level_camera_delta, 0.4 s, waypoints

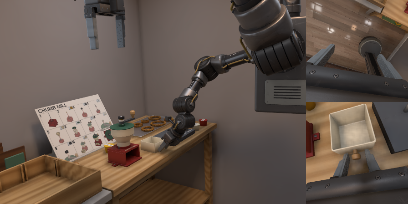R 21 519 1391, -52 74 42, 63 0 78, 40. L -115 -7 765, 0 100 0, 44 0 90, 110. Base. Camera 539, -1 20 98, 100 6 0

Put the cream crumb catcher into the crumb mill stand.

R498504500500499501500 L500500499500500500500 B500500500
